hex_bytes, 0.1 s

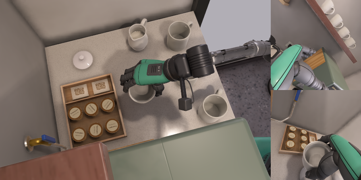R -13 707 230, -17 98 -8, -97 -15 17, 79, tips 14 1 124, 21 93 125, 4 96 125, -12 92 122, -27 89 109. L 365 401 -363, -60 2 80, 80 -1 60, 96, tips 15 12 123, 21 -106 124, 4 -106 125, -13 -107 122, -28 -104 102. Camera 889, -4 95 31, 100 5 0

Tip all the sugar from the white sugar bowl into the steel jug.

8AD7A88738188CC871569800800800800800800800800800800800800800800800800800800800800800000800800800800800800800800800800800800800800800
